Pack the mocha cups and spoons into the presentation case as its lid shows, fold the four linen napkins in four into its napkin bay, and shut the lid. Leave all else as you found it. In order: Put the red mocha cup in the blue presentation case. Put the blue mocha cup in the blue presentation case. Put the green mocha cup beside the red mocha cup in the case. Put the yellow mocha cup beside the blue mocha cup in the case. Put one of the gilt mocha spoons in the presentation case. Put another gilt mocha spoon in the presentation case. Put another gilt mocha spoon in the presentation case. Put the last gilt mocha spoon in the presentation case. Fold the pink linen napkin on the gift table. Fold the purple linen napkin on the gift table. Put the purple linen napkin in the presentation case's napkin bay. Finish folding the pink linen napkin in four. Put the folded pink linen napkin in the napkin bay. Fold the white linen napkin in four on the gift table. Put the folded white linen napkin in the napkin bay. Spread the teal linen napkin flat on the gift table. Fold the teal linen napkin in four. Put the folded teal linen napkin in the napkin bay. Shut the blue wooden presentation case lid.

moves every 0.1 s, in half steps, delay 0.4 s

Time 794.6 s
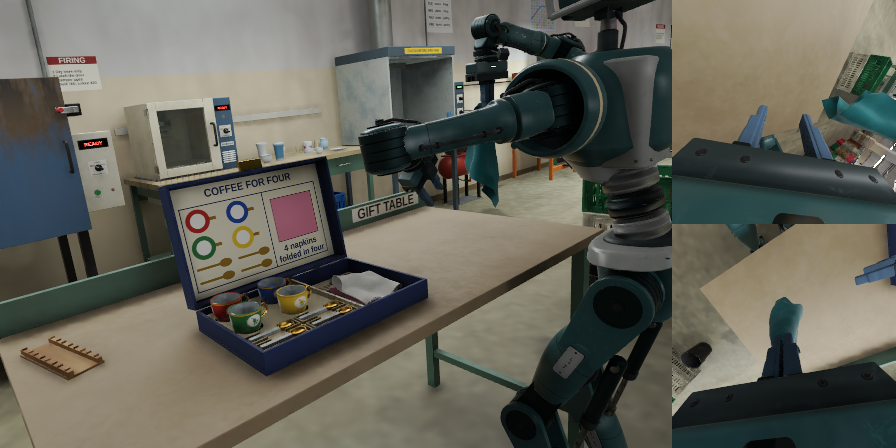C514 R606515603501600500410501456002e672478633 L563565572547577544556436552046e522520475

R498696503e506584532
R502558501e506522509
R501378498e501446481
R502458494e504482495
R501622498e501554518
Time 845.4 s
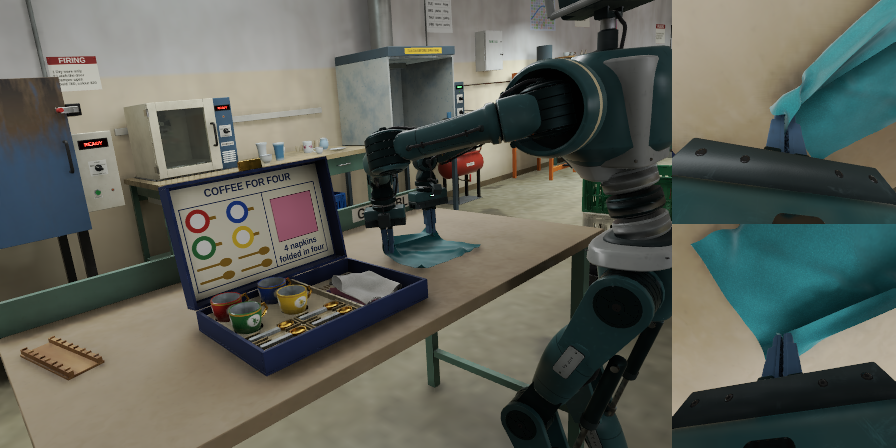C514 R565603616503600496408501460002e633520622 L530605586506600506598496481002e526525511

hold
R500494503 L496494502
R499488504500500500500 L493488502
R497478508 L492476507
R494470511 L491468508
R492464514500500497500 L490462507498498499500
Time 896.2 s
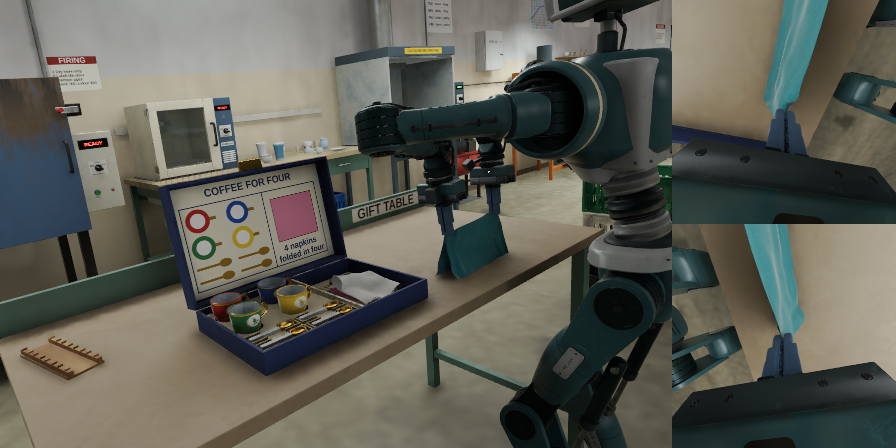C514 R604582580502599487431511572002e652493633 L564582543512599497569490428002e520512481

R526492475 L526492475495500496500
R520494480497500498500 L520494480
R513496485 L512496487
L506500495498500499500
hold
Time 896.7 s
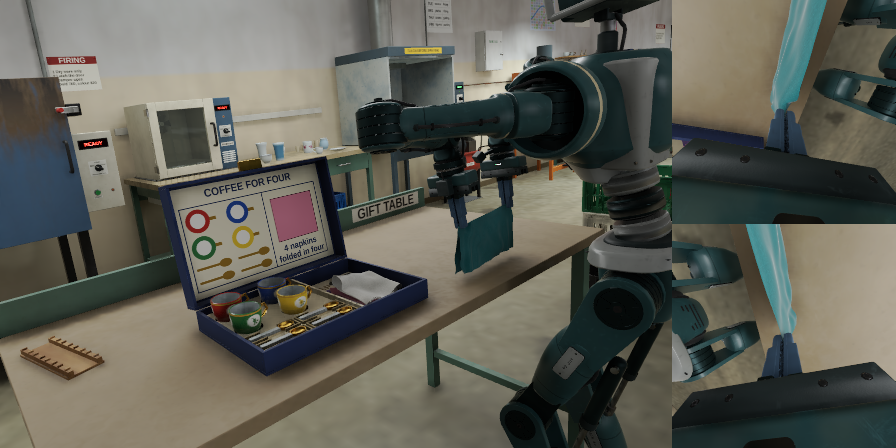C514 R611577573506598484432516572002e654491633 L571577536516599494568485429002e520510478

hold
hold
hold
hold
hold
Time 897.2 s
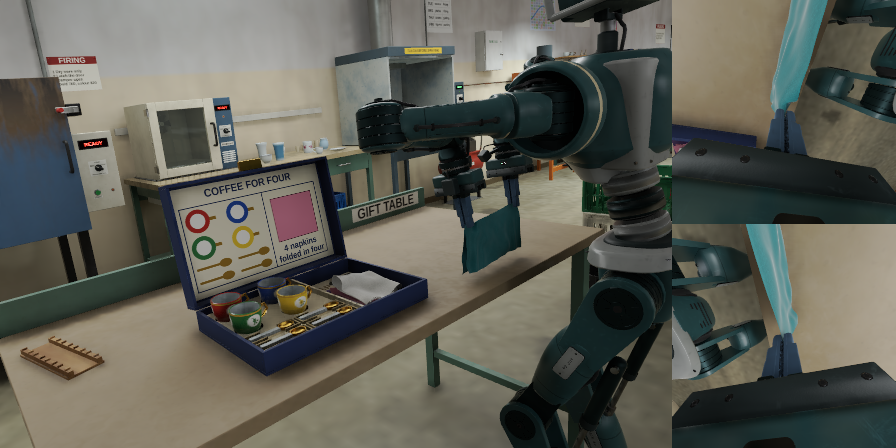C514 R613576571506598483432517571002e654490633 L573576533516598492568483429002e521510477

hold
hold
hold
hold
hold
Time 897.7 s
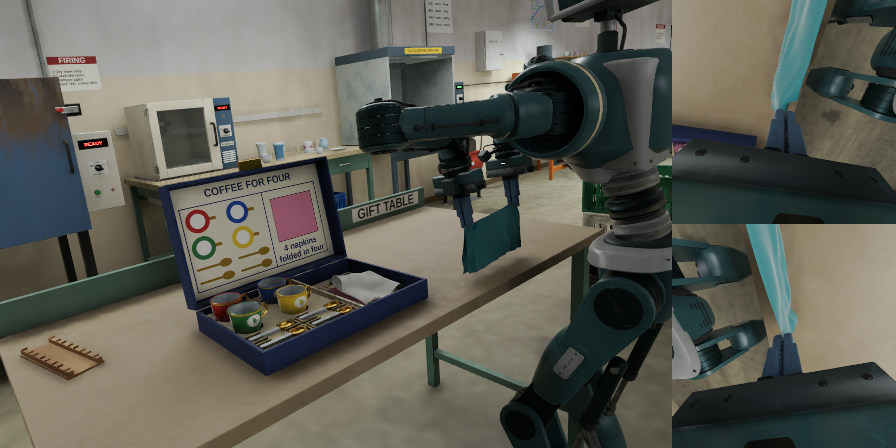C514 R613576571506598483432517571002e654491633 L573576533517598492568483429002e521510477

hold
hold
hold
hold
R497504500 L497502500
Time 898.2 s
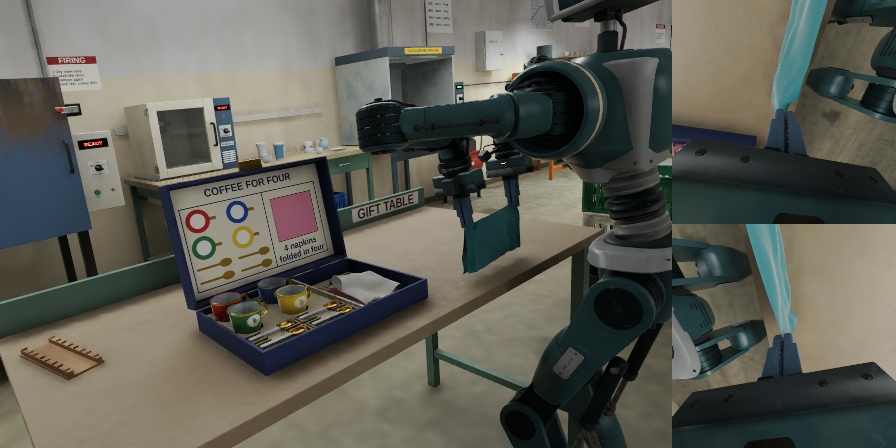C514 R613576571506598483432517571002e654491633 L573576533517598492568483429002e521510477

R495508504 L495508504
R491516508 L491514508
R488520513498500499500 L488520513
R485522517 L485522517498500499500
R484522518 L483522517e499502514
R483520520498500499500e494510498 L481520519500500497500
R483518520 L480518520
R480516520498500499500 L480516520498500499500
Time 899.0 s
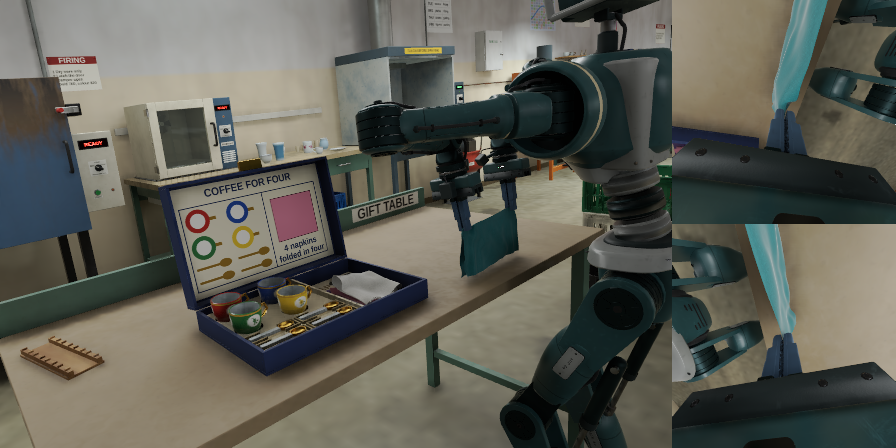C514 R612579572507598482432518571002e653493633 L572579535517598492568483429002e520512478

R480516520 L480516520498500499500
R479514522500500497500 L482514521498500499500
R480514520498500496500 L482514521497500498500
R480512520497500498500 L479512522497500498500
R481512523497500498500 L479512522498500496495
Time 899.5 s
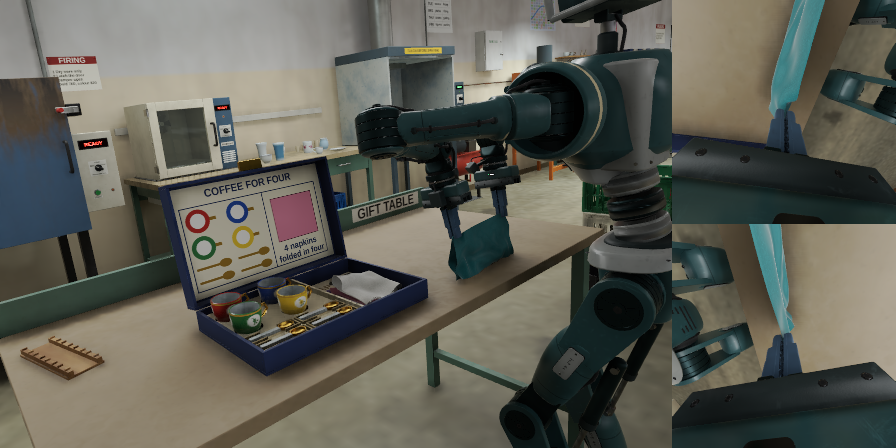C514 R607584577508598481432520571002e652496633 L567584540518598491568481429002e520513481

R481512523497500498500 L479512522498500496500
R479514522497500498500 L479512522497500498500
R479514522497500498500 L479512522497500498500
R480512520495500496500 L480514520497500498500
R480512520496500495500 L480514520496500495500
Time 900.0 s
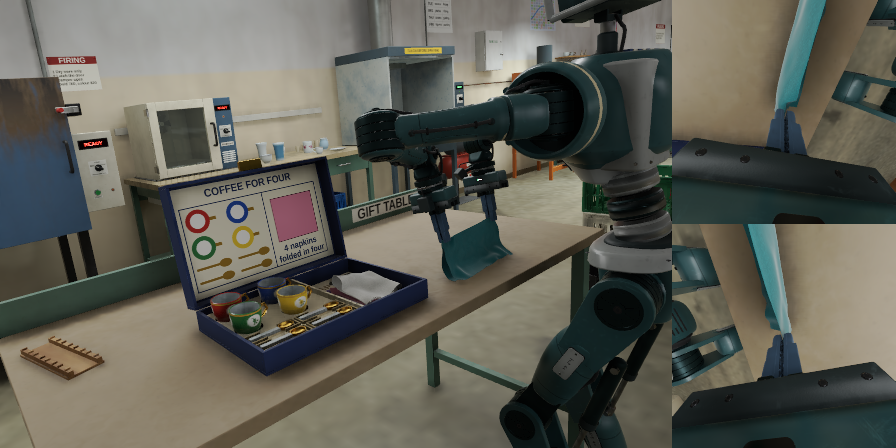C514 R602588583511597479433523570002e651500633 L562588545521597488567477430002e520515486

R480514520496500495500 L480514520496500495500
R479514522495500496500 L480514520495500496500
R480516520495500496500 L480514520495500496500
R482516521495500496500 L480516520495500496500
R483516520495500496500 L483516520495500494500
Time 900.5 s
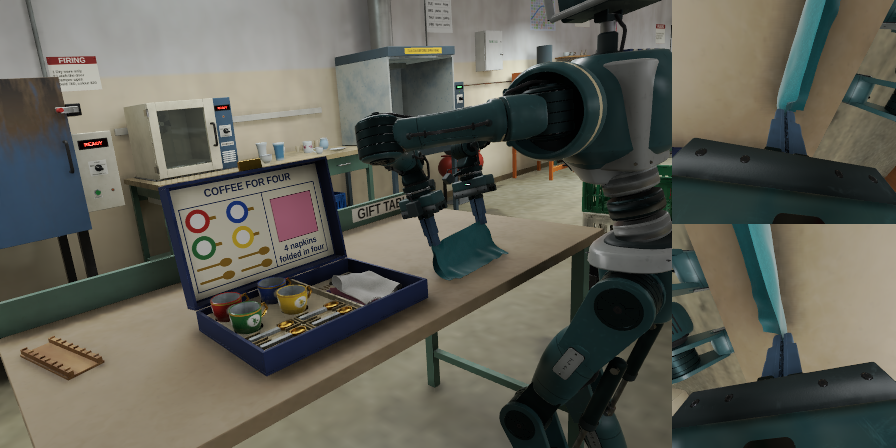C514 R596591588514596475434528569002e649505633 L556592551524596485566473430002e520517491

R483516520496500495500 L483518520495500494500
R483518517495500494500 L483518517494500495500
R483520517494500495500 L483518517495500496500
R483520517494500495500 L481518519495500496500
R484520518496500495500 L484520518495500494500
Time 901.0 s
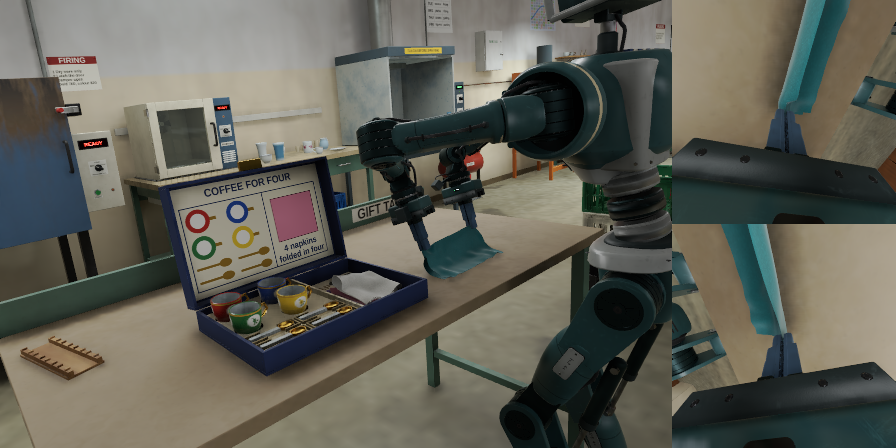C514 R591595594517594471435533568002e646511632 L551596556528594481565467432002e521520497

R484520518496500495500 L484522518495500494500
R485520517495500496500 L484520515495500496500
R487520515495500496500 L485518514497500498500
R489516512497500498500 L489514512497500498500
R492510507 L494510508
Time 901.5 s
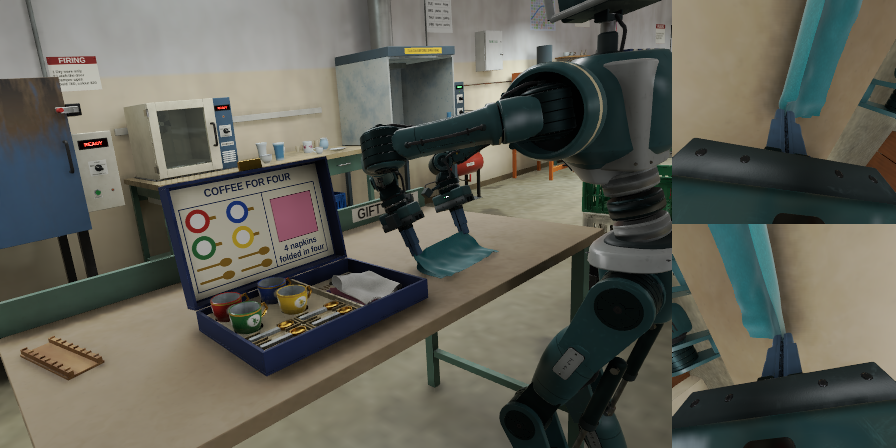C514 R587601599522591466437540566002e641517629 L547601561533591476563460434002e523523504

R495504504498500499500 L498504503
hold
hold
hold
R502502501500500500516 L500502500498500499516
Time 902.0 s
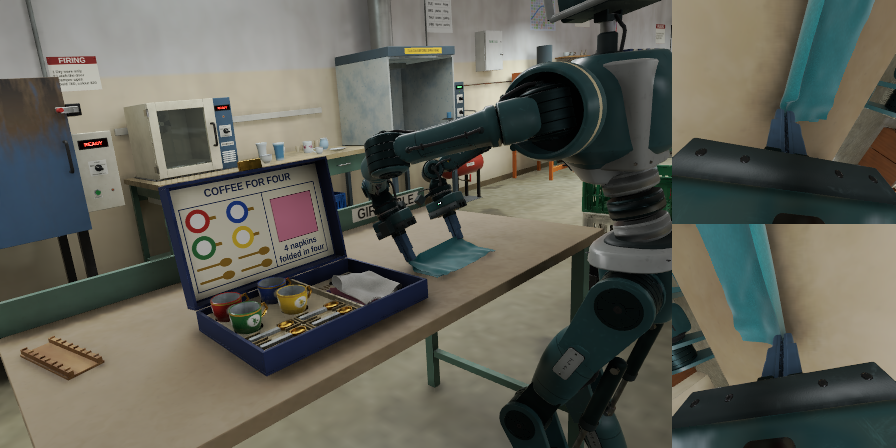C514 R583605602525590463438544565002e637523626 L543605565535589473562456435002e525527510

R502504501 L500504500
R500506500 L500506500
hold
R500502500 L500504500
L500502500
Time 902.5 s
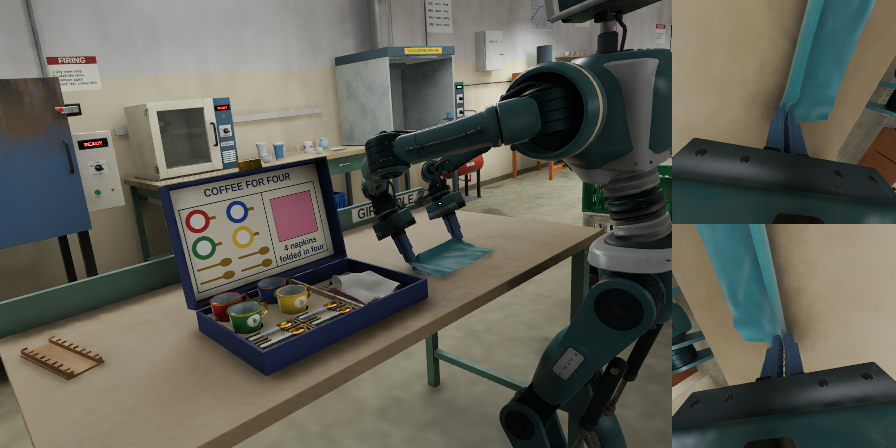C514 R583605602526589463438545564009e637523625 L543605565536589472562455435008e526527510

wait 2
R496500502502500501500 L498500503502500501500
R494502505503500502500 L495502506503500502500
R490504510506500505500 L489502512506500505500e499492504
R487504515508500506500 L484504515507500508500
R483502517508500509500 L483504517508500509500
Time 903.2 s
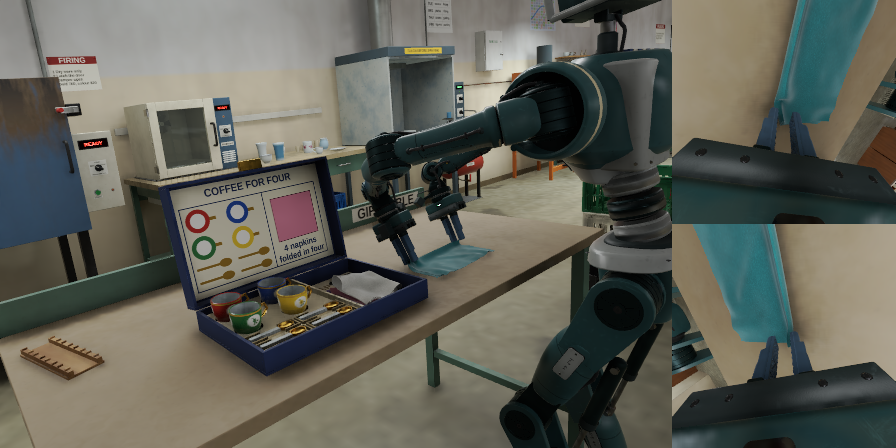C514 R583606602526589463438545564018e637524625 L543606565536589472562455435018e526527511

R481502519508500509500 L484502518508500509500
R485496517508500509500 L485494517508500509500
R489486512508500509500 L489486512510500507500
R496476505507500508500 L495476504510500507500
R501468498508500506512 L501470498507500508512
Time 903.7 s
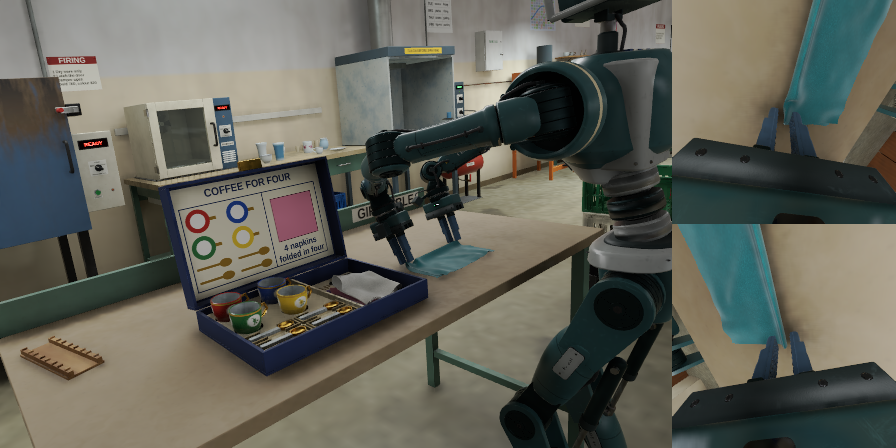C514 R580607605521592468436538567018e636523625 L540607568531592477564462433018e526526511

R509468492510500507500e518458516 L509468492508500509500
R513468485512500511500e521450518 L515470483512500511500
R520472480513500512500e527452517 L519472477513500512500
R521474478513500512500 L521474478513500512500
R517482483510500510500 L516480485510500510500
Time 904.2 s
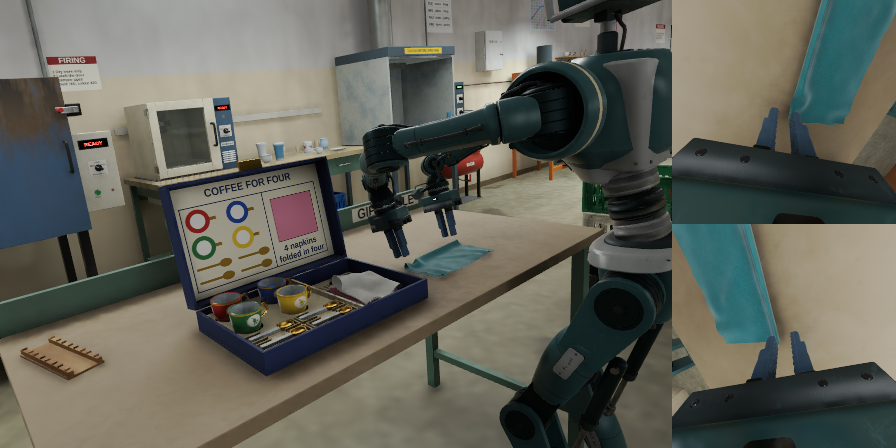C514 R578603608515596475434529569024e638518627 L538603570525596484566471431019e524523508

R511488488505500506500 L511490488505500506500
hold
L501498498
hold
R500500500500500500500
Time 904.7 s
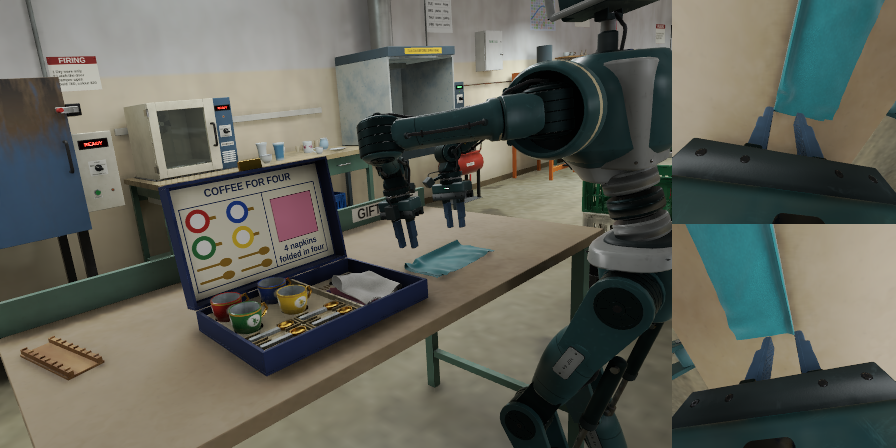C514 R583596603504599485431514571030e644507631 L543596565514599495568486428030e521517498

R501500498500500500518 L500500500500500500518
R505500494502496501500 L500500503500494500500
R508500489503490502500 L498500506500488503500
R515500476503480502500 L497502510501480506500
R521502465504470505500 L497502515501472508500
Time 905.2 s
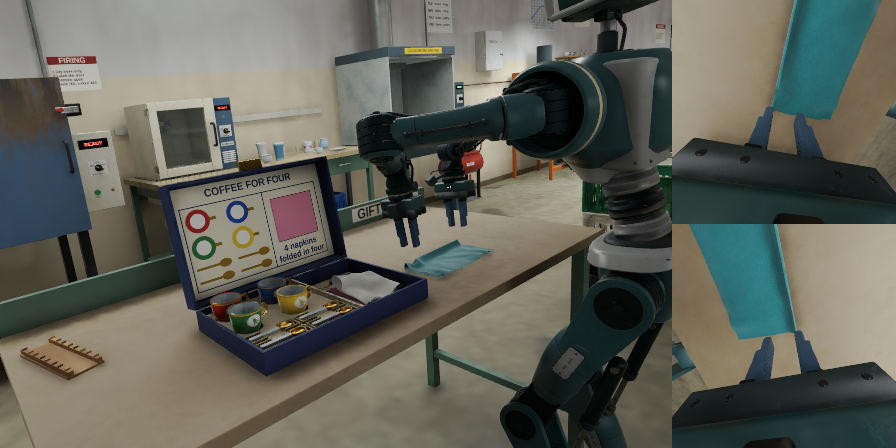C514 R583595602503599486431513572030e645506631 L543595565513599496568488428030e521516497

R525502459505466506500 L495500516501466508500
R526500457505464506500 L497500518501464508500
R526500457505464506500 L496500519501464508500
R526502457505464506500 L496500519501464508500
R524502458505464504500 L497500518501464508500
